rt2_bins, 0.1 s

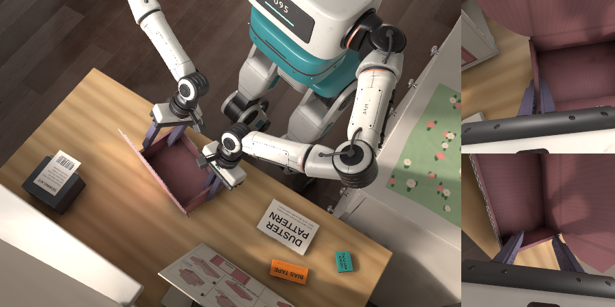R 531 -61 65, 46 -13 -88, 82 -30 48, 67. L 519 141 28, 39 0 -92, -6 -100 -2, 8. Base. Camera 786 477 1338, -28 -27 -92, -73 68 2

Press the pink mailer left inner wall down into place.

0 127 128 128 128 128 128 121 128 128 128 128 128 128 255 128 128 128
